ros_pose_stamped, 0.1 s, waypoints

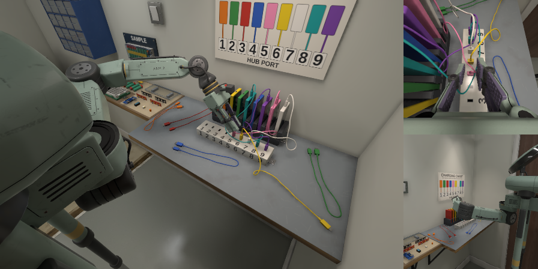R 669 -84 93, 1 -65 -76, -100 -2 0, 24. Base. Camera 168 -330 534, 58 47 -66, 60 -80 -4
pose: {position: {x: 0.6692, y: -0.0837, z: 0.0928}, orientation: {x: 0.669, y: -0.658, z: 0.246, w: 0.242}}
gripper: {position: 0.0242}
base: {forward: 0.0000, left: 0.0000, turn_left: 0.000}

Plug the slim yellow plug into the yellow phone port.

pose: {position: {x: 0.6651, y: -0.0617, z: 0.1328}, orientation: {x: 0.672, y: -0.694, z: 0.181, w: 0.187}}
base: {forward: 0.0002, left: 0.0001, turn_left: 0.000}
